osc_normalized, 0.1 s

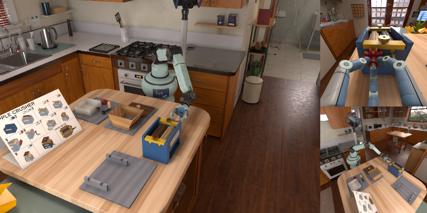R 811 28 1021, 86 -46 -21, -50 -71 -49, 18, tips 0 -18 147, 14 8 146, -15 8 146. Base. Camera 2033 -170 1845, -86 7 -50, 9 100 -1

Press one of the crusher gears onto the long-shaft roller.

[0.009, -0.004, 0.000, 0.000, 0.000, 0.000, 0.96, 0.000, 0.000, 0.000, 0.000, 0.000, 0.000, 0.000, 0.000, 0.000, 0.000, 0.000, 0.000]
